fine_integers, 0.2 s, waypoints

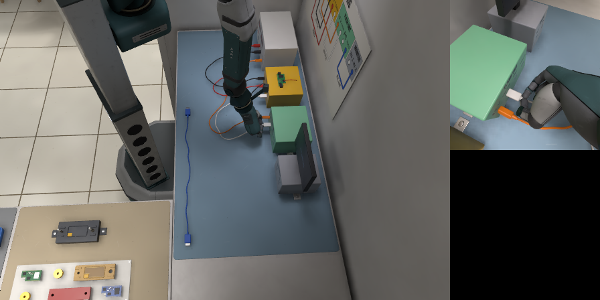R 304 -400 34, 58 11 -81, -44 -79 -43, 0, tips 17 38 106, 19 53 108, 6 45 63. Base. Camera -171 -873 1076, 26 39 -88, 85 -53 1
30446,-40010,3365,-26032,8318,-7845,0,1690,3792,10605,1889,5287,10831,636,4499,6285,0,0,0

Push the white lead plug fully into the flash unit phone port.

31057,-40338,3458,-26051,8197,-7821,46,1988,5386,9604,2288,3589,9627,635,4510,6289,18,-1,3
